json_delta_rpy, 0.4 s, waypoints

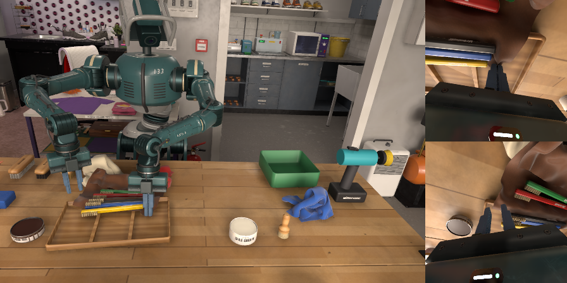R 581 -144 67, 5 2 -100, -53 85 -1, 22. L 630 90 20, 21 0 -98, 0 100 0, 1. Base. Camera 1351 229 604, -90 5 -43, 3 100 6

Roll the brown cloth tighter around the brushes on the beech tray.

{"right": {"position": {"x": -8.6, "y": -0.7, "z": 2.0}, "rotation": {"roll": -0.6, "pitch": 0.8, "yaw": 16.5}, "grip": 0.26}, "left": {"position": {"x": -0.1, "y": 0.3, "z": -4.0}, "rotation": {"roll": 0.0, "pitch": 0.1, "yaw": 0.0}, "grip": 0.00}, "base": {"forward": 0.0, "left": 0.1, "turn_left": 0.0}}
